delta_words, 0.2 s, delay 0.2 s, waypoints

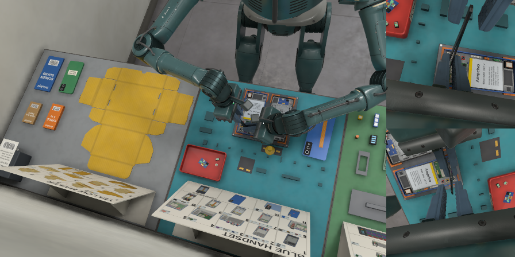R -67 1031 414, 24 97 -10, -33 -2 -94, 16. L -41 1110 403, -67 70 23, 33 1 94, 6. Base. Camera 1178, -19 92 34, 98 20 0

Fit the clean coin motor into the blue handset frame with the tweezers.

R down 1 near 1 tipaway 0 L right 1 down 2 tipaway 0 close 1 B500500500
